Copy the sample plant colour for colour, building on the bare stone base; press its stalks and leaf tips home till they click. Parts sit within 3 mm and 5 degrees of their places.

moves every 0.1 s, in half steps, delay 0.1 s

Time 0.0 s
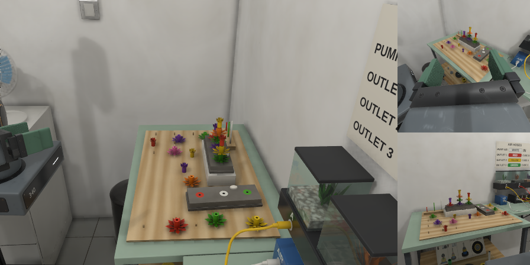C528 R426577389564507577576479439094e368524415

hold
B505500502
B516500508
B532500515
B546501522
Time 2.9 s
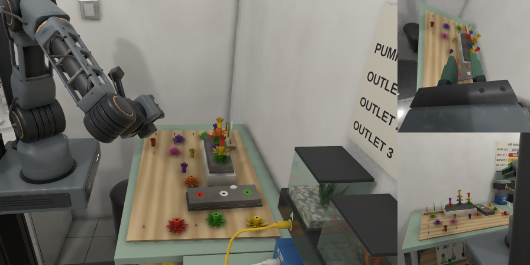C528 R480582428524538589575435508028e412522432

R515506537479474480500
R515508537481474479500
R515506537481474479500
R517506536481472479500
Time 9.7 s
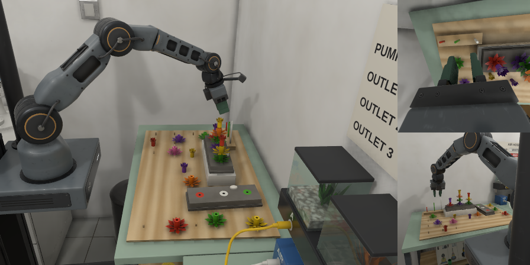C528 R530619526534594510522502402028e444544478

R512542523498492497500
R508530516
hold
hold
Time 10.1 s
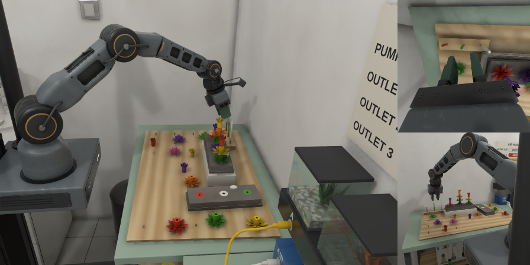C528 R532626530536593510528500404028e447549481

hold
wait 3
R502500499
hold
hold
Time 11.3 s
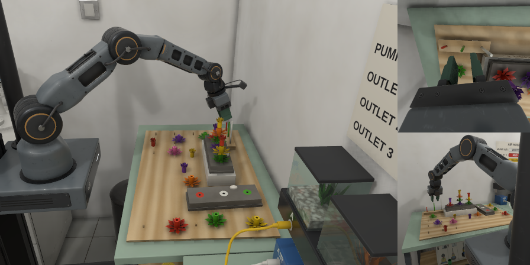C528 R533629531536593510528500404028e449552482

R502548503
R500532500
R500516500
hold
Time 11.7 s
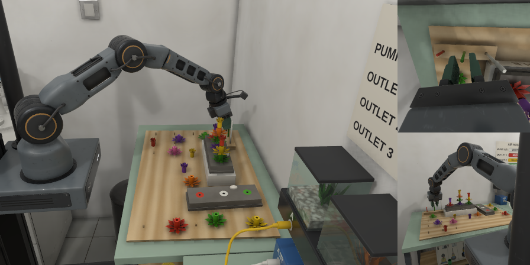C528 R535639532536593510528500404024e452558484

R500500500
R500500500500500500476
hold
hold
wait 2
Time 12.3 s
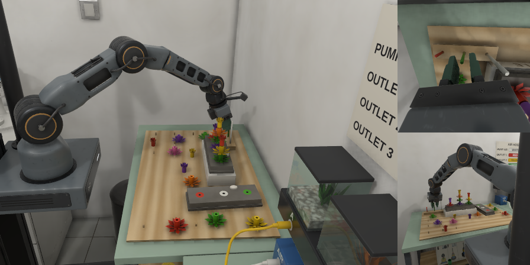C528 R535640532536593510528500404024e452558484

hold
hold
hold
hold
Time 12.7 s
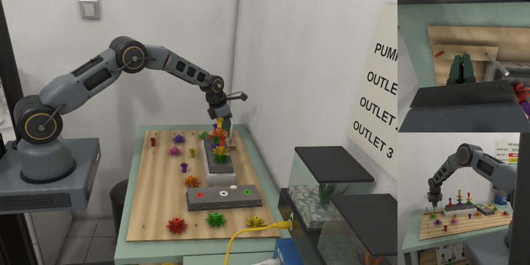C528 R535640532536593510528500404005e452558484

hold
R499480498
R499456498
R499428498
R501408497
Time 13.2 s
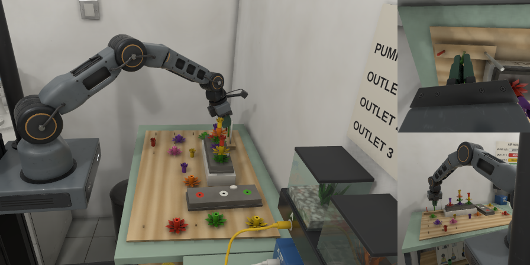C528 R535634531536593510528500404005e450555483

R501394486500502500500
R500394469500506500500
R503402450500508500500
R502412433498510501500
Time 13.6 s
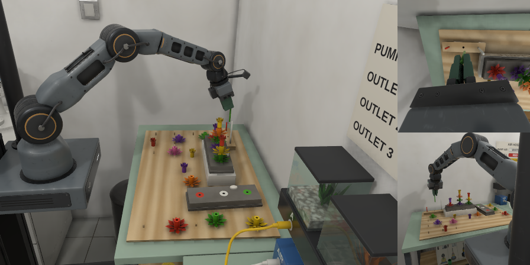C528 R535615528536593510526500404005e447548480

R504432414498514501500
R504450402500518500500
R505472392500520500500
R506488385500520500500
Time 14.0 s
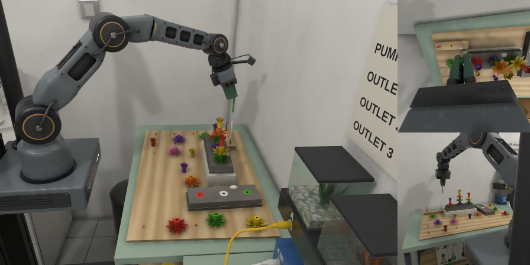C528 R536600512537593506517500401005e442539471

R506502385498520501500
R505510388498522501500
R505518388500522500500
R506526385500522500500
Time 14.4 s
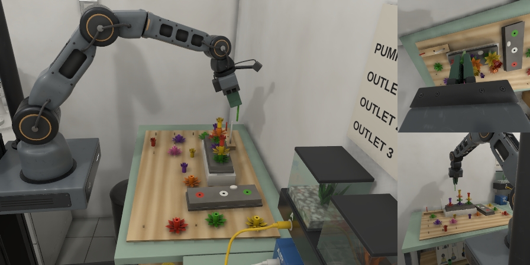C528 R537599488537593501502500400005e439534462

R504538390500522500500
R505548399498520501500
R505562406498518501500
R505574415500518500500
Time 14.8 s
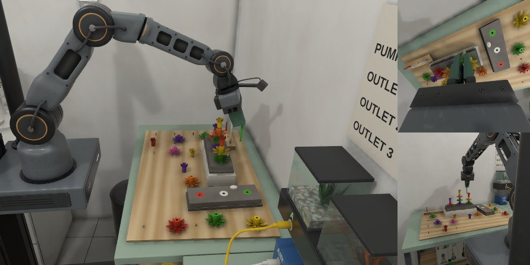C528 R538607465537593495486500401005e440533455

R503582424499516498500
R502580429499514498500
R502562441500512500500
R502544457500510500500
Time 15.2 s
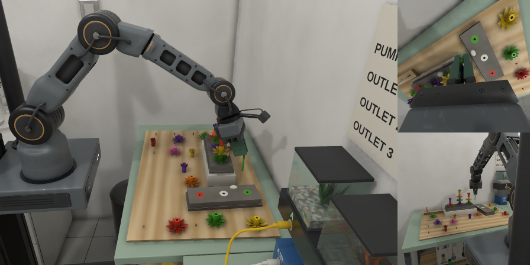C528 R539623448536593491475500403005e445537449

R502524476
R500510488
R501502497
hold
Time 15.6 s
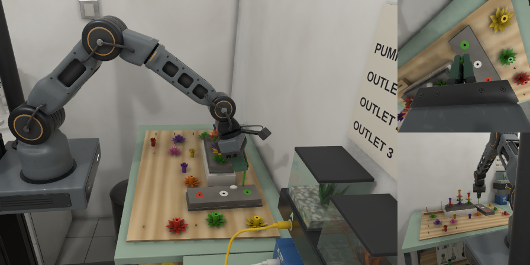C528 R539629441536593489471500404005e448540447

hold
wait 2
R510504497
R516508492
R518516491
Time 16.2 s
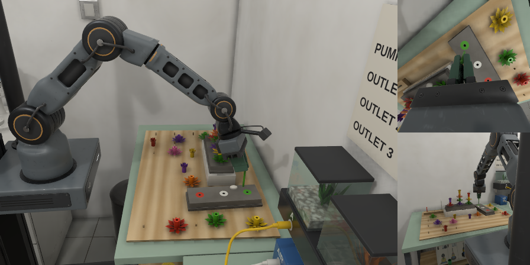C528 R540630441536593489471500404005e449541447

R513518495
R506516499
R503512501
R500514500
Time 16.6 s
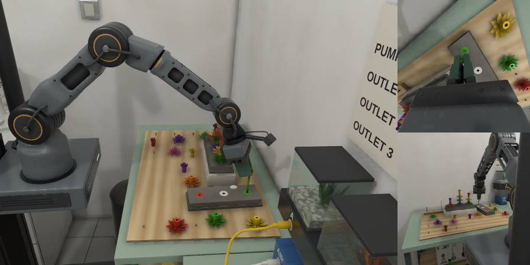C528 R543633440536593489471500404005e452543446

R500514500
R500510500
hold
R500500500
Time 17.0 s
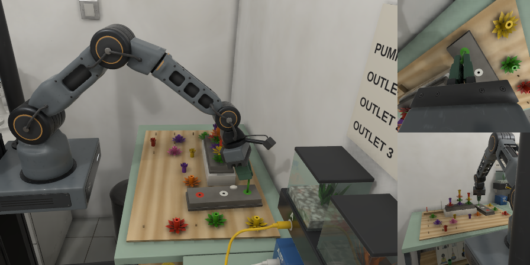C528 R543636440536593489471500404005e453544446

hold
R500502500
R500508500
R500514500
R500516500
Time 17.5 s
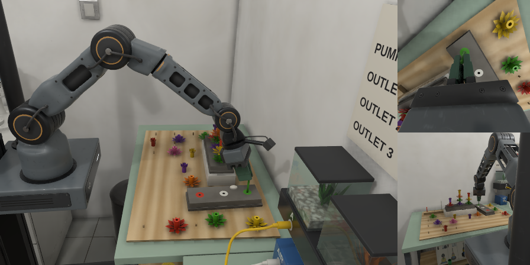C528 R543637440536593489471500404005e453545446

R500516500
R500520500
R500524500
hold
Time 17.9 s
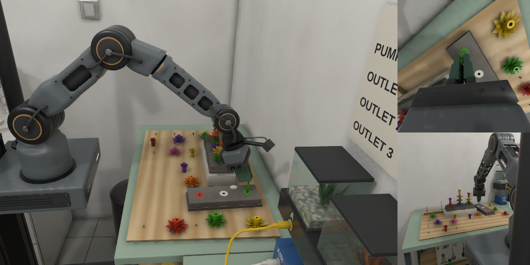C528 R543637440537592489471500404005e453545446

hold
R500512500
R500504500500500504519
R500502500
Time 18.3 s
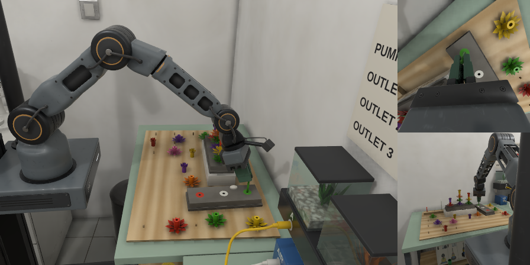C528 R543637440536592489471500404005e453545446

R498500501
hold
hold
R500500500
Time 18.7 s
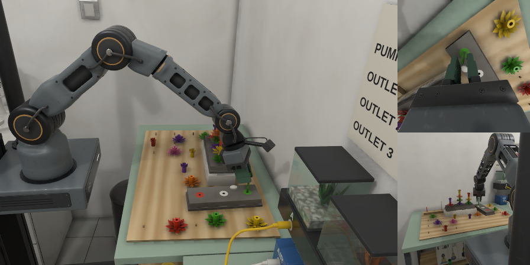C528 R543637440536593489471500404021e453545447

hold
hold
R500482500
R498462501500500500518
R485438506
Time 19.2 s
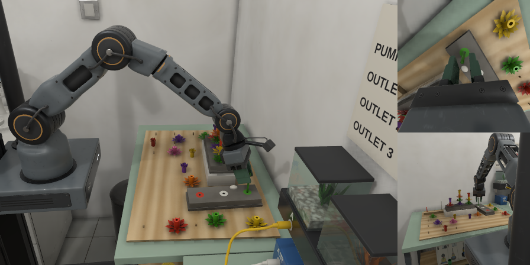C528 R543635440535593489471500404024e452544447

R469426514500498500500
R447426525500494500500
R430434535501492502500
R419442544501492502500
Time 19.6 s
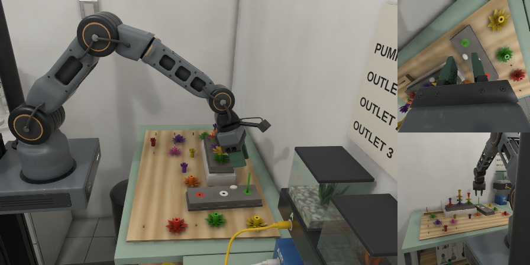C528 R537622443536593490473500404037e443536448

R419450551501490502500
R423462567501484502500
R429474580501480502500
R439488590499478503500
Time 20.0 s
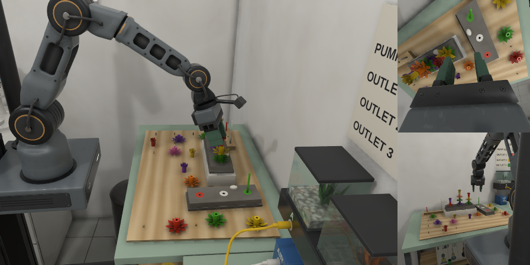C528 R520611454536593493481500402042e427525451

R447496599498476501500
R456504606501474502500
R461512607501472502500
R471518604501472502500
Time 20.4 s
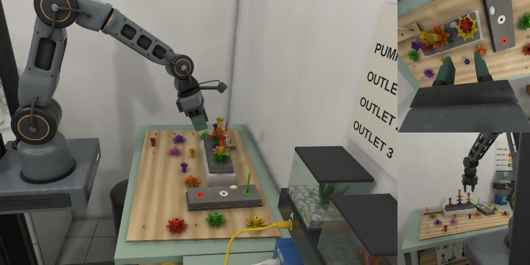C528 R509610474537593499497500400042e418522454

R477524607501472502500
R486530609501474502500
R494538606500476500500
R507548601500480500500
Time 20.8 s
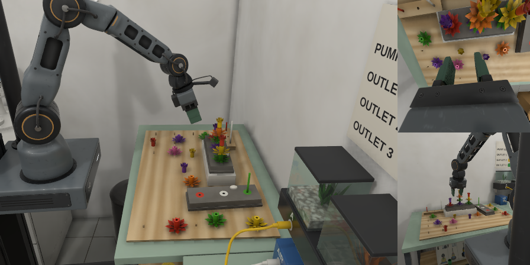C528 R503614496535593506517499401042e420524461

R518554596503482501500
R530562589503486501500
R536568581500488500500
R539570577500490500500
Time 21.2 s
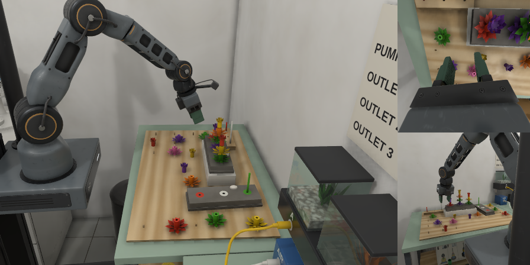C528 R506625516534593510529500404042e430531471

R533568576500490500500
R519556563502492499500
R507544547502492499500
R501524525
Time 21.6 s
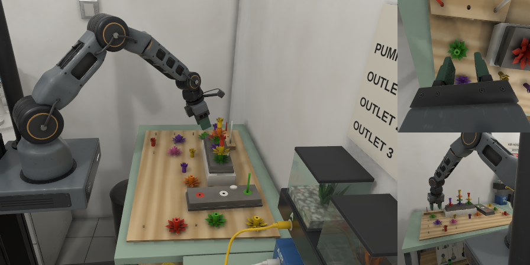C528 R512638531533594512536499407042e440543482

R501508509
hold
hold
hold
R513516506500500500480
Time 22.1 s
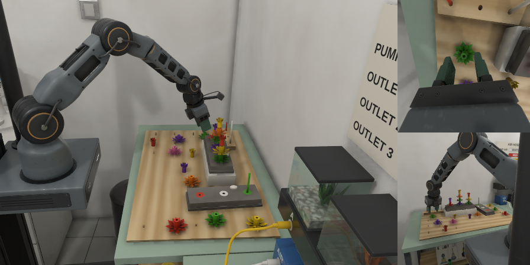C528 R512641534533593513538500407042e441546484

R526530512
R522538510
R509532504
R500516500
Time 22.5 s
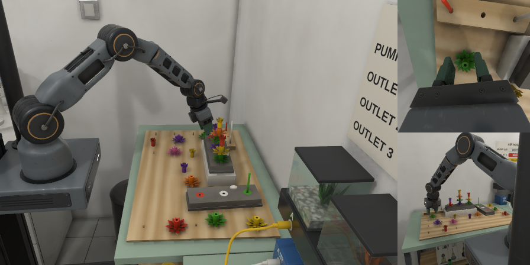C528 R516647536533594513538500407039e445551486

R500506500
hold
R500500500500500500478
hold
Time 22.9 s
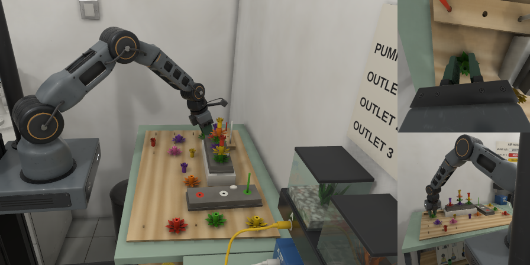C528 R516649536533593513538500407022e445552487

hold
hold
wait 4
R499482498
R496462498
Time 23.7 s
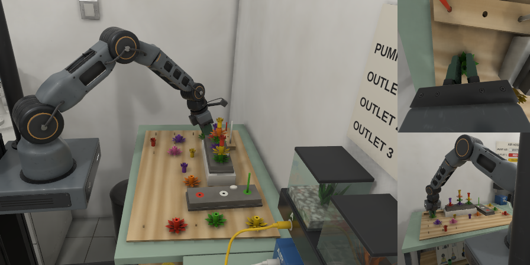C528 R516649536533593513538500407014e445552487

R490438487
R479428473500502500500
R466428451500504500500
R452440431500506500500
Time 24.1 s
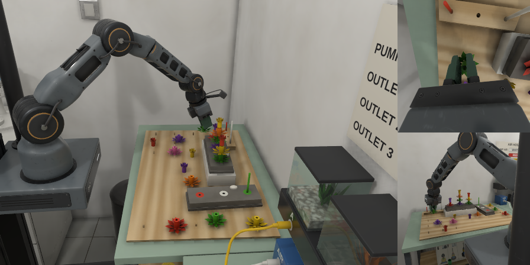C528 R514638533533593513537500407014e441544483

R447456420498508501500
R448464410499512503500
R459470404499514503500
R470474399500518500500
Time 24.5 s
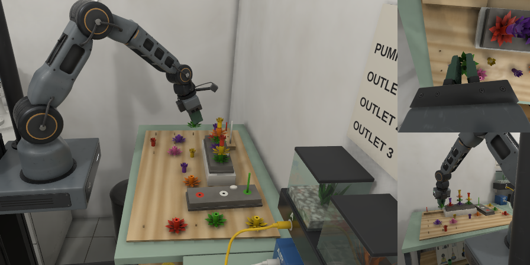C528 R504627517534593511532500405014e430531472

R481476395498520501500
R492478393498522501500
R502478390498526501500
R509480390500528500500
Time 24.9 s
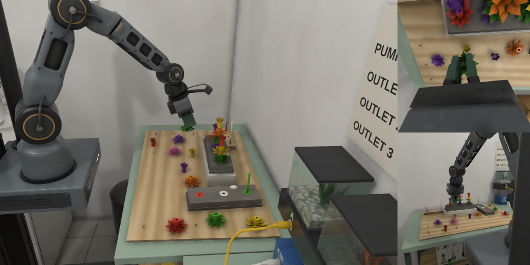C528 R499621496535593507518500402014e421524461

R515482389500528500500
R522484392498528501500
R532486393498530501500
R542488398497528499500
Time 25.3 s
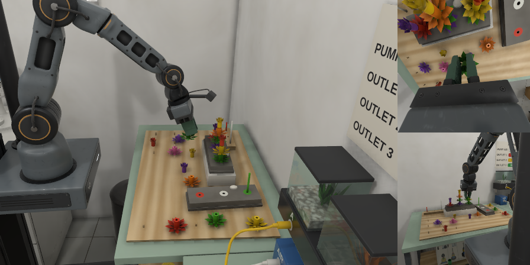C528 R502617473535594500499501400014e417522454

R556494406498526501500
R571498416500522500500
R586506430500518500500
R592514443499514498500
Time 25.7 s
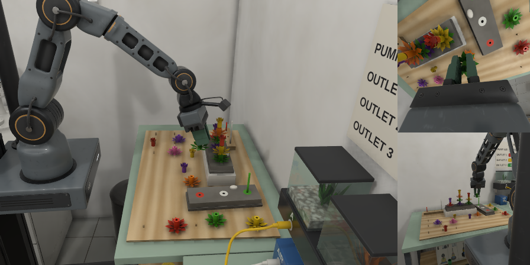C528 R513616454534594494481500402014e424524450

R598520453499512498500
R593524461499508498500
R574522472499506498500
R553518480499504498500
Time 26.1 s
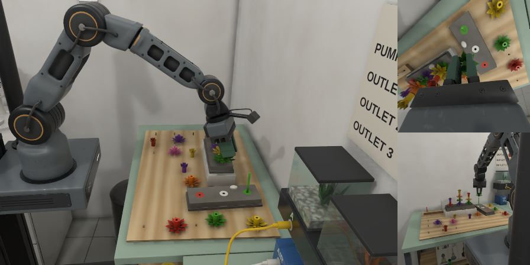C528 R534620443533594490472500404014e443535447

R532512490
R516506495
hold
hold
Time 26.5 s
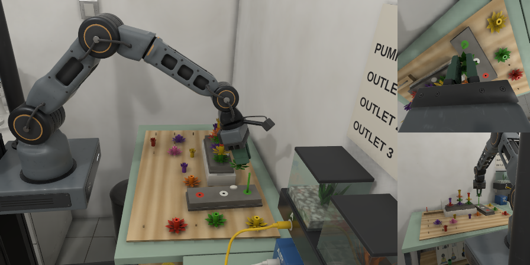C528 R540622441534594490471500404014e446538447

hold
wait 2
R514502496
R530504492
R535506488
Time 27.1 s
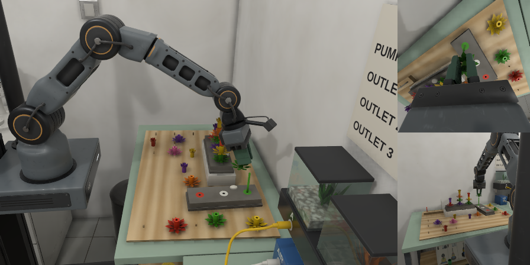C528 R542622441534593490471500404014e447539447

R531506489
R519506493
R511508496
R503510498
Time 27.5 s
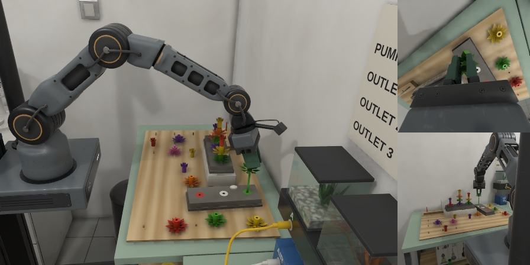C528 R548624439534594490471500404014e452544446

R500510500
R500512500
R500512500
hold
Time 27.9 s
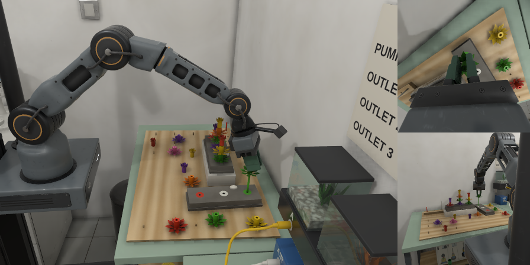C528 R548626439534593490471500404014e453545446

hold
hold
R500522500
R500546500
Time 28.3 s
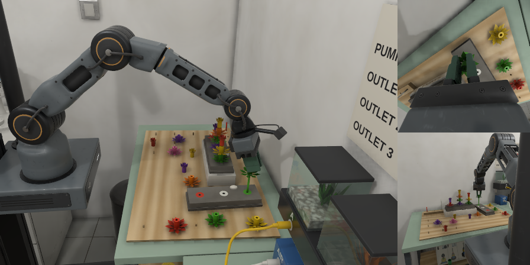C528 R548627439534593490471500404014e453545446

R500564500
R500562500
R500550500
R500534500500500500510
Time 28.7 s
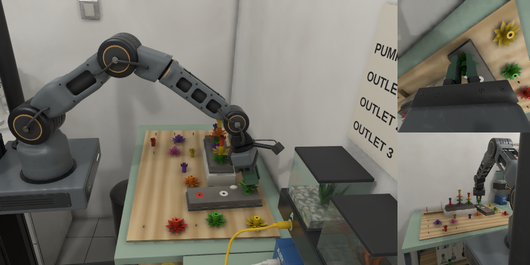C528 R548639439534594490471500404014e457549446

R500516500500500500509
hold
hold
hold
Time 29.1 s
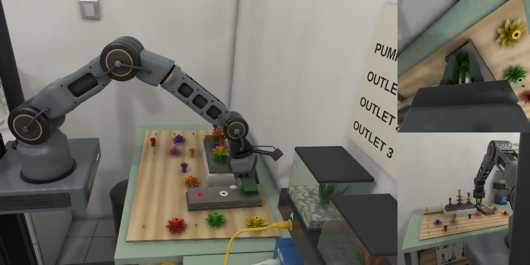C528 R548643439534594490471500404023e458551445

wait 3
R500482500
R500462500500500500505
R500436500
R499418503
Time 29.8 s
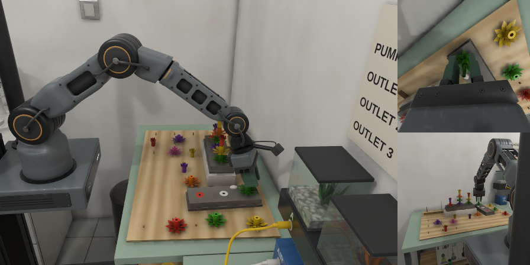C528 R548635439534593490471500404024e456548446

R497404514500496500500
R494402529500492500500
R490412550500488500500
R488428570500486500500
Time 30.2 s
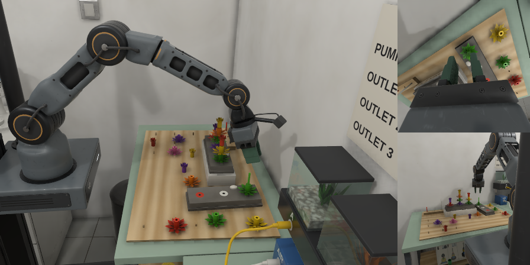C528 R547618443535593491475500403028e451542447

R487448587501482502500
R484464598501480502500
R482478602500478500500
R481488605500478500500
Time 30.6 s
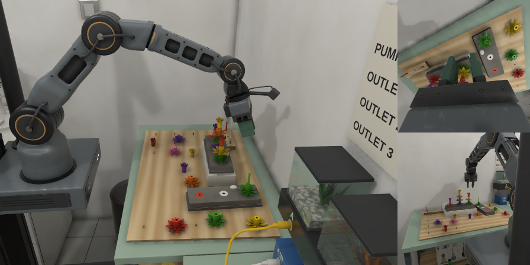C528 R544607461535594496487500401028e445537453

R482494606500478500500
R482500606500478500500
R482508606500478500500
R483514604500478500500
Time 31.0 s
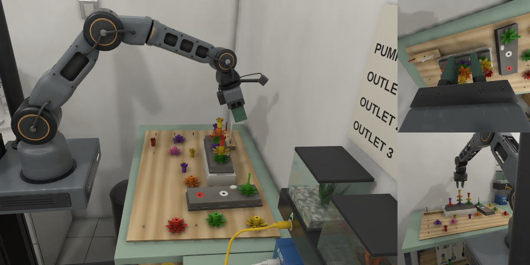C528 R540606484536593501504500400028e443537460

R482526599501478502500
R483536596503478501500
R484550591502480499500
R485556581500484500500
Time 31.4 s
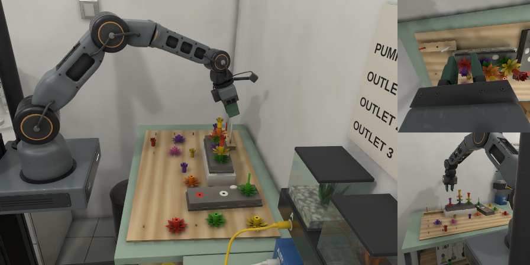C528 R536613505535594507519500402028e444539468

R487550564500488500500
R493536546500490500500
R497518525
hold
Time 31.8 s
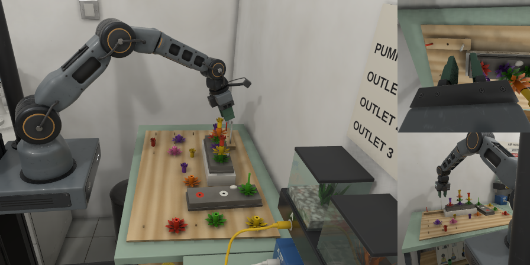C528 R534622517534594509528499404028e446544475

hold
R499500498
hold
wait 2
R508524502500500500496
